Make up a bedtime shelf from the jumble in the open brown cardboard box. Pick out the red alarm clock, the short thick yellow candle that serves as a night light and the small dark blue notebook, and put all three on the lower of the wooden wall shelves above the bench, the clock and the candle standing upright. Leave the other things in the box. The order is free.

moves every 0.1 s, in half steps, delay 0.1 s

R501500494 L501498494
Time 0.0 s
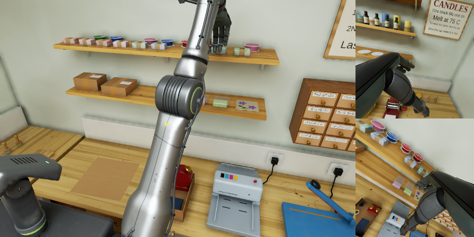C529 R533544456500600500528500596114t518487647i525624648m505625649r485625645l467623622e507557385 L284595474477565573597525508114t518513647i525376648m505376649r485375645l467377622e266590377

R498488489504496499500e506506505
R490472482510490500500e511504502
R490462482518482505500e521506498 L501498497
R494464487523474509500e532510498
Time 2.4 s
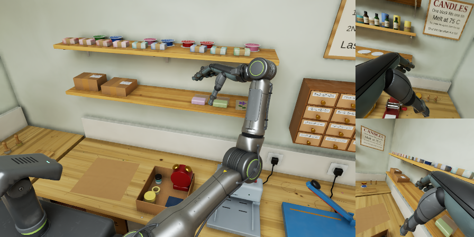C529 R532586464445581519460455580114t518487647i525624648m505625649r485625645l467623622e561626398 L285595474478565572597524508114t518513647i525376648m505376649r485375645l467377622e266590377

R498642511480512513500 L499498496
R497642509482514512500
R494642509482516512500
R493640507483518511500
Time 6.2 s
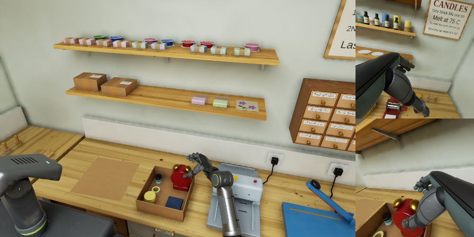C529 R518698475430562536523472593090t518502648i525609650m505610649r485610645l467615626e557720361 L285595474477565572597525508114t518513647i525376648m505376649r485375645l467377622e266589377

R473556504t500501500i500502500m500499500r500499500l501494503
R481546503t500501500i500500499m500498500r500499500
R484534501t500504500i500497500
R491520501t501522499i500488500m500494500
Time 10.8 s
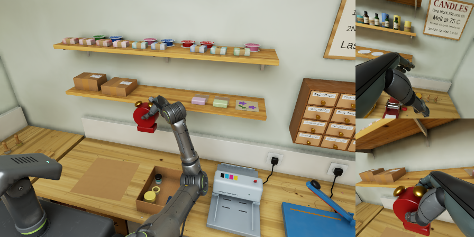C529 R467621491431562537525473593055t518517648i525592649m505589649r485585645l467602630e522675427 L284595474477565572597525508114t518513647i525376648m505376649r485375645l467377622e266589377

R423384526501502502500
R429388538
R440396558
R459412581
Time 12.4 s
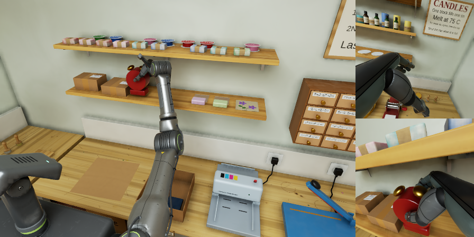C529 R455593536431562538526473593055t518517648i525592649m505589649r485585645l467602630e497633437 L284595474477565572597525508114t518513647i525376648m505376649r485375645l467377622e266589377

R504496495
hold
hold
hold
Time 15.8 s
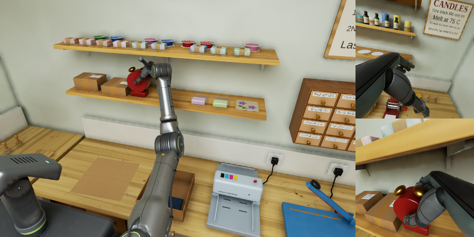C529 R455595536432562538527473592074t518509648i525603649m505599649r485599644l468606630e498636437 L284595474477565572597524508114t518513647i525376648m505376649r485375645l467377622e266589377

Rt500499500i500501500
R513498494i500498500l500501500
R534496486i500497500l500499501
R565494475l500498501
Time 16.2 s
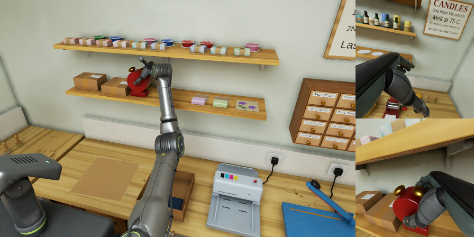C529 R456595536432562538527473592081t518506648i525607649m505605649r485605645l467614627e498636437 L284595474477565572597524508114t518513647i525376648m505376649r485375645l467377622e266589377

R597492465l500498501
R605492445500498500500l500498501
R589494418499496498500l500497501
R553494389499492496500
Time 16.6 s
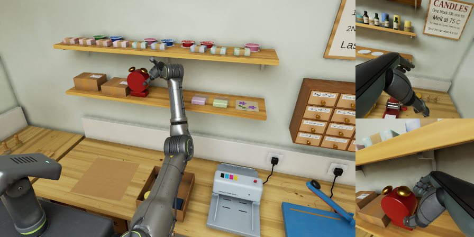C529 R470595530431562538527473592081t518507648i525605649m505605649r485605645l467611628e507637435 L284595474478565572597525508114t518513647i525376648m505376649r485375645l467377622e266589377

R512494368500488493500l500498501
R487498359499484491500l500498501
R473508357499482491500
R473524361498478489500
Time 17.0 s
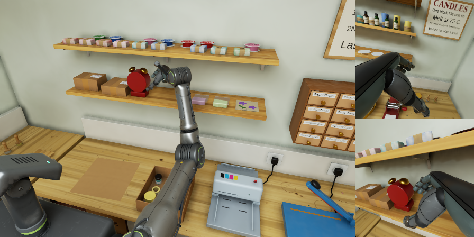C529 R474594513432564536522471593081t518507648i525605649m505605649r485605645l467609629e519644432 L284595474478565572597524508114t518513647i525376648m505376649r485375645l467377622e266590377

R481548368498476489500
R491574383497476488500
R500598403497476488500
R506616423497478488500
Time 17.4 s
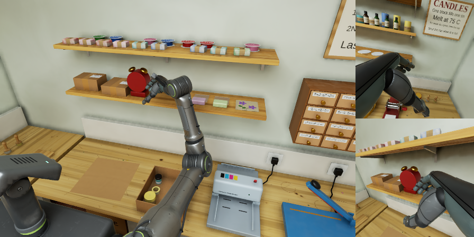C529 R470603489433568528509470595081t518507648i525605649m505605649r485605645l467608630e526652428 L284595474478565572597524508114t518513647i525376648m505376649r485375645l467377622e266589377

R510628440498478489500
R513636448499482491500
R515638451498484494500
R516638453498486494500
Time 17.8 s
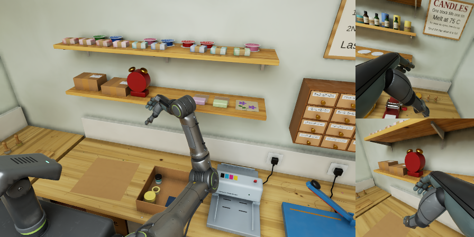C529 R471621480434572521498471596081t518507648i525605649m505605649r485605645l467608630e534669423 L284595474478565572597524508114t518513647i525376648m505376649r485375645l467377622e266589377

R517636454498484494500
R517636454499484491500
R516636455499482491500
R516636455498482489500
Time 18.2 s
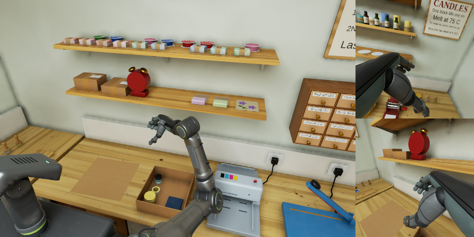C529 R474647472436575515488471595081t518507648i525605649m505605649r485605645l467608630e538688413 L284595474478565572597524508114t518513647i525376648m505376649r485375645l467377622e266590377

R516636455498480489500
R517636454499480488500
R517636454499478488500
R517634454499480488500
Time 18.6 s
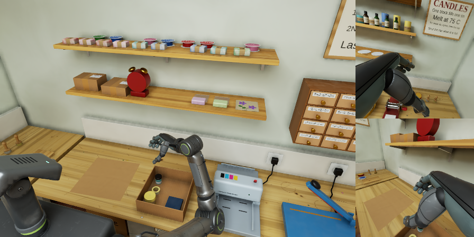C529 R477669465439579508476473593081t518507648i525605649m505605649r485605645l467608630e540706402 L284595474478565572597524508114t518513647i525376648m505376649r485375645l467377622e266590377

R516634455498480489500
R514626457499484491500
R514614459500486493500
R512594465501488494500
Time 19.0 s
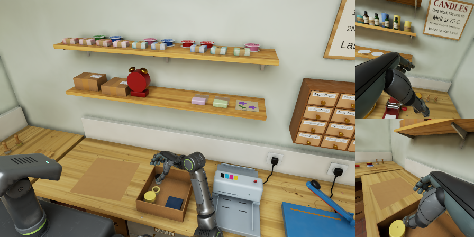C529 R480691458444583501465475590081t518507648i525605649m505605649r485605645l467608630e538721389 L284595474478565572597524508114t518513647i525376648m505376649r485375645l467377622e266590377

R511574473499492496500
R506550481
R505528489499498498500
hold
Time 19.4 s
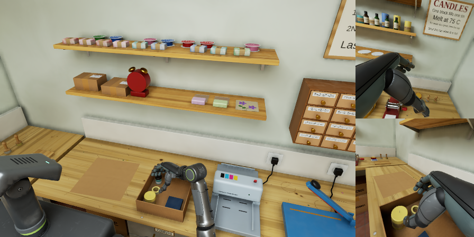C529 R481703454445584499461476589081t518507648i525605649m505605649r485605645l467608630e536729380 L284595474477565572597524508114t518513647i525376648m505376649r485375645l467377622e266589377

hold
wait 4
R500498500
hold
hold
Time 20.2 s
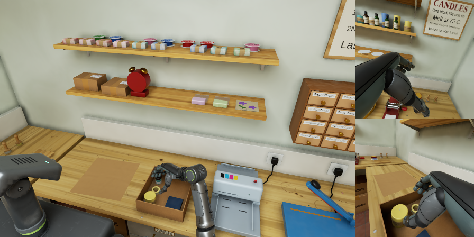C529 R481704454446584498460476589081t518507648i525605649m505605649r485605645l467608630e536730379 L284595474477565572597525508114t518513647i525376648m505376649r485375645l467377622e266589377

hold
R493516493t500502500i500498500m500499499r500499500l500499500
R485532488t500504500r500498500l500498500
R476552482t500512500i500494500m500497499
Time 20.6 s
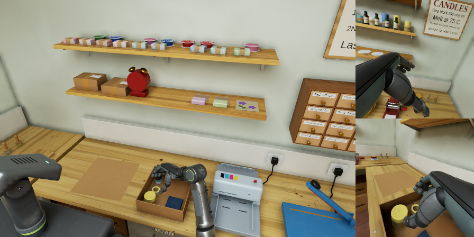C529 R481705454446584498460476589080t518507648i525605649m505605649r485605645l467607630e535730379 L284595474477565572597525508114t518513647i525376648m505376649r485375645l467377622e266589377

R469562480t500503500i500498500m500499500
R467566479t500498500i501500500
R469564480i500502500
R474554484
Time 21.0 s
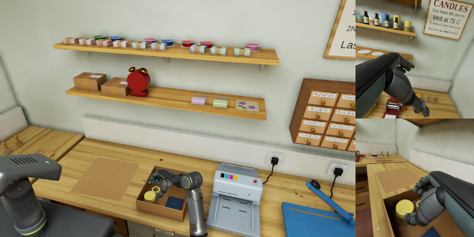C529 R476714451446584498460476589072t518512648i525601649m505603649r485604645l467606630e527738374 L284595474477565572597524508114t518513647i525376648m505376649r485375645l467377622e266589377

R478546486
R482534488t500499500
R489526491
R493516493
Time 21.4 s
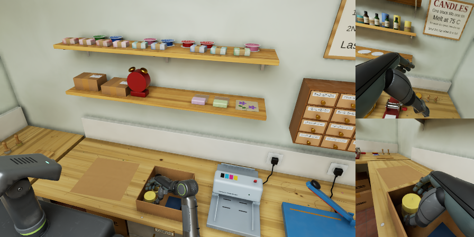C529 R472723449446584498460476589075t518509648i525602649m505603649r485604645l467606630e518745369 L284595474477565572597525508114t518513647i525376648m505376649r485375645l467377622e266589377

hold
hold
hold
hold
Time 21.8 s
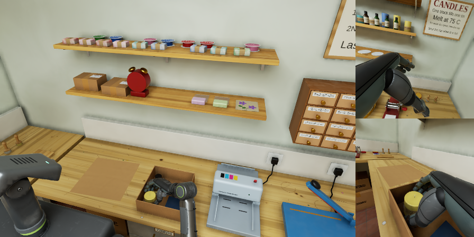C529 R471725449446584498460476589076t518509648i525602649m505603649r485604645l467606630e516746368 L284595474477565572597524508114t518513647i525376648m505376649r485375645l467377622e266589377

Rt500504500i500496500m500497500r500497500l500495500
Rt500505500i500495500m500495500r500495500l500493500
Rt500505500i500495500
Rt500505500i500495500m500495500r500495500l500494500
Rt500504500i500495500m500495500r500495500l500494500
Rt500504500i500495500m500495500r500495500l500493500
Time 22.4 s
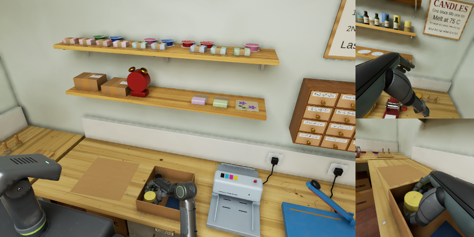C529 R471725449446584498460476589065t518514648i525597649m505598649r485598645l467598630e516746368 L284595474477565572597525508114t518513647i525376648m505376649r485375645l467377622e266589377

Rt500504500i500495500m500495500r500495500l500494500
Rt500504500i501500500m500496500r500495500l500494500
Rt500499500i500501500m500496500r500495500l500494500
Rt500506500i500496500m500499500r500496500l500501500
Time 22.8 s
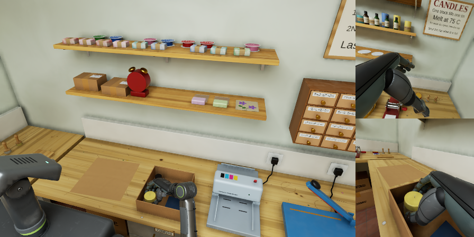C529 R471725449446584498460476589057t518517648i525593649m505592649r485592645l467589630e516746368 L284595474477565572597524508114t518513647i525376648m505376649r485375645l467377622e266589377

Rt501523496i499487498m500495499
Rt503539490i499479496m500491497
R501486497t503542487i500477495m501489497
R502464499t504542487i500475495m501486497r500499500
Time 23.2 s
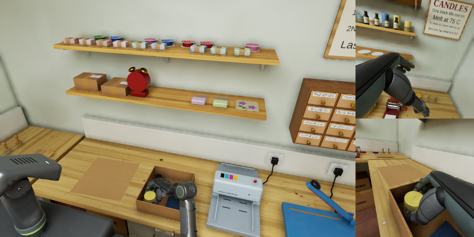C529 R471725448446584498460476589054t518520648i525593649m504591649r485588645l467590630e516746368 L284595474477565572597524508114t518513647i525376648m505376649r485375645l467377622e266589377

R503432498503498501500i500474495r500497500l500497500
R508404497506498501500
R512380497507498503500m500485496
R516366502508498502500
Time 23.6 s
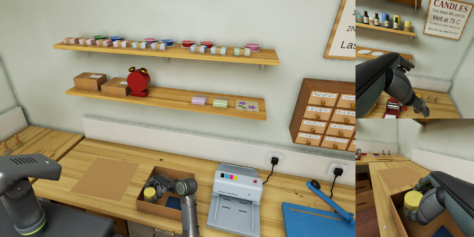C529 R471716449446584499460475588053t518522648i526593649m505592649r485586645l467588630e520742373 L284595474477565572597524508114t518513647i525376648m505376649r485375645l467377622e266589377

R517362510510500500500
R516362520512504499500
R514366531514506500500
R513366540517510500500
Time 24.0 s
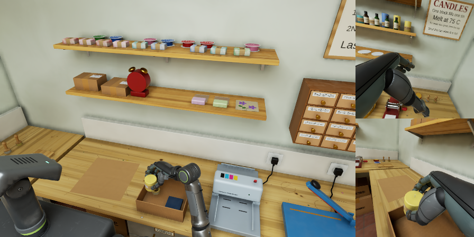C529 R473698450445584502460471587052t518522648i526593649m505592649r485585645l467587630e533728384 L284595474477565573597525508114t518513647i525376648m505376649r485375645l467377622e266589377

R511370545520512501500
R508370548523514501500
R505372550523514501500
R503372551523514501500
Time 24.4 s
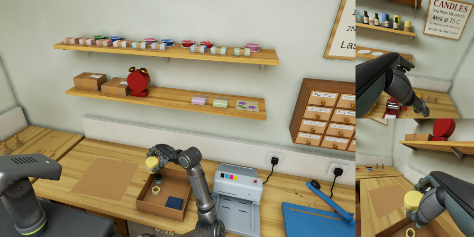C529 R475674458446583515465462586052t518522648i526593649m505592649r485585645l467587630e540713395 L284595474477565572597525508114t518513647i525376648m505376649r485375645l467377622e266589377

R500372553521514503500
R500372553518514502500
R498374554516514502500
R497374556513514501500
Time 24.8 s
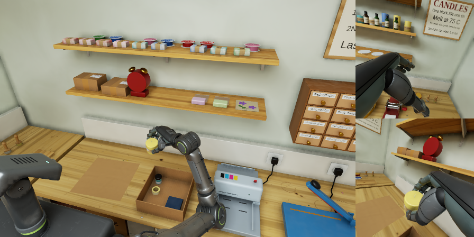C529 R476653468447580528472452583052t518522648i526593649m505592649r485585645l467587630e541698406 L284595474477565572597525508114t518513647i525376648m505376649r485375645l467377622e266589377

R495374557511514502500
R495374557511516502500
R493374558511516502500t506541487i498473494
R493374558508518502500
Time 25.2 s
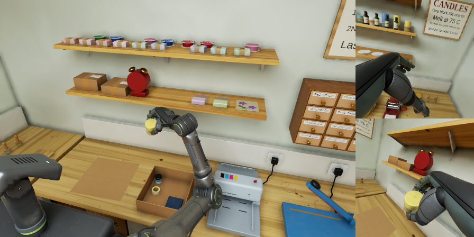C529 R475633479449578537479447582052t518522648i526593649m505591649r485585645l467587630e537682417 L284595474477565572597525508114t518513647i525376648m505376649r485375645l467377622e266589377

R497376563508518502500
R498382569507520503500
R506398583502520503500
R513420600495522506500
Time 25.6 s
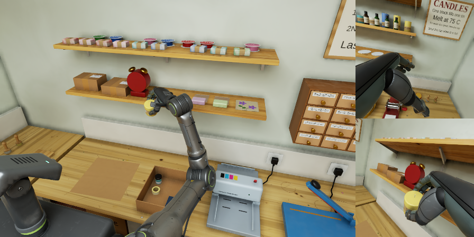C529 R474612490452576545487443581052t519522648i525593649m504591649r485585645l467587630e530665425 L284595474477565572597525508114t518513647i525376648m505376649r485375645l467377622e266589377

R518450611487522509500
R523478615478520510500
R525500609475518510500
R525510597476516507500t503541487
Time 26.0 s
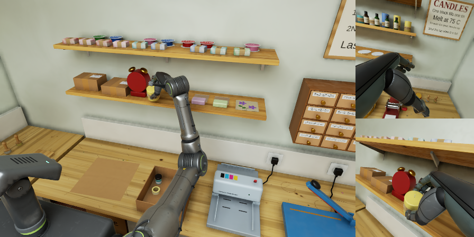C529 R476602507454577545498449586052t520522648i525593649m504591649r485585645l467587630e521652431 L284595474477565572597525508114t518513647i525376648m505376649r485375645l467377622e266589377

R522516582477514506500
R517516568478512503500
R513520551478510503500
R510522537475506505500
